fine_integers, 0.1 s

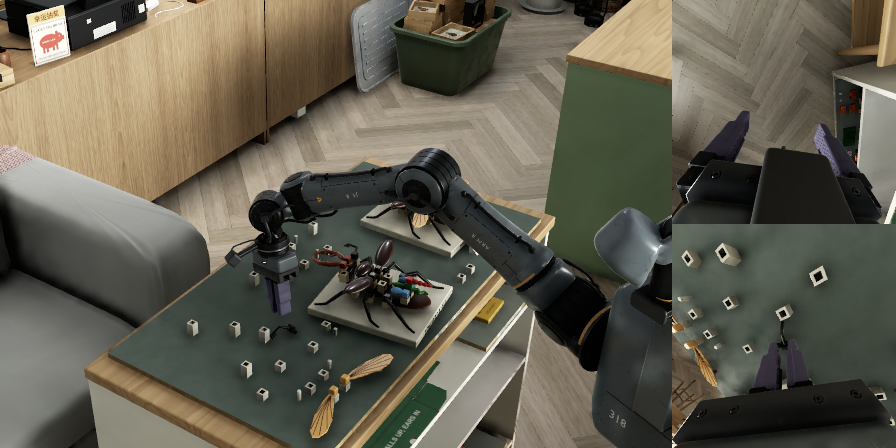R 354 -722 916, 2 24 -97, 10 -97 -23, 13. L 462 -37 707, 0 0 -100, 0 -100 0, 94. Base. Camera 1135 633 2110, -47 -70 -54, -84 55 2
35365,-72220,91600,-28989,-1444,-410,1280,46212,-3658,70670,-31416,1,-1,9400,0,0,0

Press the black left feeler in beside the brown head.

35318,-72244,91566,-28974,-1438,-386,1280,46179,-3683,70666,-31415,1,1,9400,2,3,1
